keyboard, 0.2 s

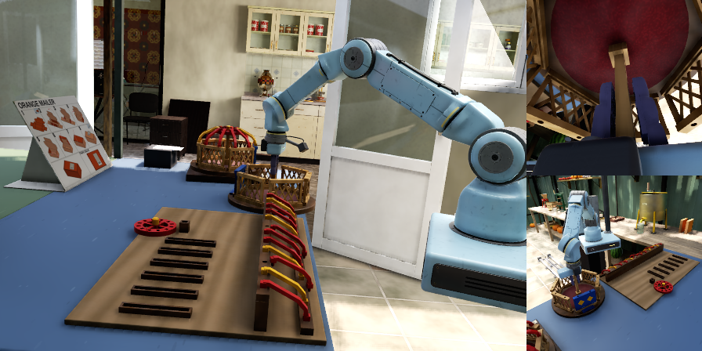R 53 287 1417, 0 100 0, 21 0 98, 18. Base. Camera 393, 2 21 98, 100 -7 0

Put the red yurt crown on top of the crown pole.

> r30 s1
